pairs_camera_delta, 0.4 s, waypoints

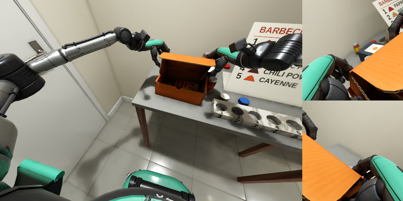R 246 -139 448, -28 36 89, 3 -92 39, 42, tips 15 18 124, 21 76 125, 4 75 126, -13 76 122, -28 78 109. L 63 -195 504, 47 58 66, -65 74 -19, 42, tips 15 -18 125, 21 -76 125, 4 -76 125, -12 -76 122, -28 -78 109. Base. Head 14 41. Camera 413, -4 -65 -76

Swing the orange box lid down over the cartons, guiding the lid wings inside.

R: position x=-20 y=+16 z=-12 rotation rx=-0.1 ry=+0.0 rz=+0.0 grip=-3 thumb thumb_x=+2 thumb_y=+1 thumb_z=+0 index index_x=-1 index_y=-3 index_z=+1 middle middle_x=+0 middle_y=+0 middle_z=+0 ring ring_x=+0 ring_y=-1 ring_z=+0 little little_x=+0 little_y=+0 little_z=+0 | L: position x=-20 y=+17 z=-13 rotation rx=-0.1 ry=+0.0 rz=-0.1 grip=+1 thumb thumb_x=+2 thumb_y=+1 thumb_z=-1 index index_x=+0 index_y=+0 index_z=+0 middle middle_x=+0 middle_y=+1 middle_z=+0 little little_x=+0 little_y=+0 little_z=+0 | base forward=+0 left=+0 turn_left=+0.0 | head pan=-0.1 tilt=+0.0
